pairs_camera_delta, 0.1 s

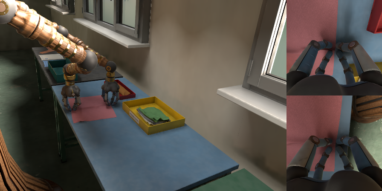R -506 88 1694, -6 91 40, -93 -19 31, 26, tips 0 -22 179, 22 0 179, 0 24 179, -24 1 179. L -249 56 1805, -6 91 40, 37 -35 86, 24, tips 0 21 179, 23 1 179, -1 -23 179, -22 0 179. Base. Camera 808, 6 -91 -40

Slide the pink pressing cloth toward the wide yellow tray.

R: position x=+3 y=+2 z=+2 rotation rx=-0.1 ry=+0.0 rz=+0.1 grip=-8 thumb thumb_x=+0 thumb_y=+4 thumb_z=+0 index index_x=-5 index_y=+0 index_z=+0 middle middle_x=+0 middle_y=-5 middle_z=+0 ring ring_x=+5 ring_y=-1 ring_z=+0 | L: position x=-3 y=+2 z=-1 grip=-9 thumb thumb_x=+0 thumb_y=-6 thumb_z=+0 index index_x=-5 index_y=-1 index_z=+0 middle middle_x=+1 middle_y=+3 middle_z=+0 ring ring_x=+6 ring_y=+0 ring_z=+0
